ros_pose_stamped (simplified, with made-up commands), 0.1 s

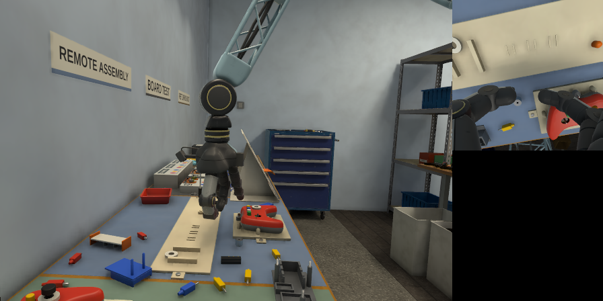R 609 -338 869, -3 -3 -100, -51 -86 4, 30, tips 0 -28 157, 30 125 157, 0 25 160, -30 121 160. Camera 775 347 1103, -26 -96 -11, -97 26 3
pose: {position: {x: 0.6093, y: -0.3380, z: 0.8690}, orientation: {x: 0.964, y: -0.266, z: -0.010, w: 0.018}}
gripper: {position: 0.0305}
thumb: {thumb_x: 0.0000, thumb_y: -0.0284, thumb_z: 0.1574}
index: {index_x: 0.0303, index_y: 0.1246, index_z: 0.1570}
middle: {middle_x: 0.0000, middle_y: 0.0254, middle_z: 0.1599}
ring: {ring_x: -0.0303, ring_y: 0.1211, ring_z: 0.1602}

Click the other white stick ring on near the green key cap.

pose: {position: {x: 0.6544, y: -0.3057, z: 0.8648}, orientation: {x: 0.906, y: -0.422, z: -0.012, w: 0.020}}
gripper: {position: 0.0306}
thumb: {thumb_x: 0.0000, thumb_y: -0.0282, thumb_z: 0.1575}
index: {index_x: 0.0303, index_y: 0.1237, index_z: 0.1577}
middle: {middle_x: 0.0000, middle_y: 0.0254, middle_z: 0.1594}
ring: {ring_x: -0.0303, ring_y: 0.1256, ring_z: 0.1559}
